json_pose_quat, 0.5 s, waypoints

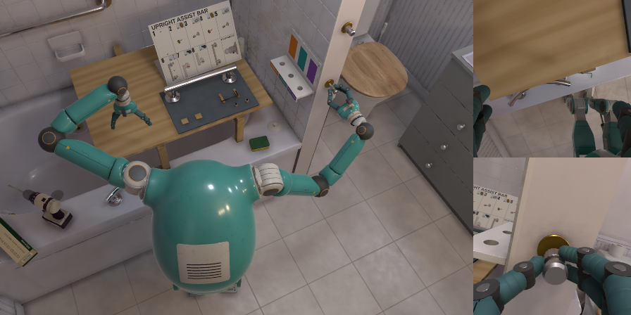R 504 -575 1016, 93 37 2, 35 -88 32, 14, tips 0 -15 145, 12 15 146, -12 16 147. L 398 292 973, 0 0 -100, 1 -100 0, 126, tips 0 75 145, 12 -74 147, -12 -74 147. Base. Camera -623 -63 2329, 52 -5 -85, -6 -100 2
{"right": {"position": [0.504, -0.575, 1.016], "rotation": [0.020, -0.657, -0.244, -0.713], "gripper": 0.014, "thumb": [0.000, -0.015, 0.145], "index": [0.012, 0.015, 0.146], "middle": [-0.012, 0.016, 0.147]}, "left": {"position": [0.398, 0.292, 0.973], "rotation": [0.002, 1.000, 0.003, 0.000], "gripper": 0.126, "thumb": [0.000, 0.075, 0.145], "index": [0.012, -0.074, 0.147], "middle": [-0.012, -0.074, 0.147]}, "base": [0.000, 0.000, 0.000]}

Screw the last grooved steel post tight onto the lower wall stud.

{"right": {"position": [0.515, -0.570, 1.017], "gripper": 0.000, "thumb": [0.000, 0.001, 0.138], "index": [0.012, 0.003, 0.141], "middle": [-0.012, 0.002, 0.142]}}
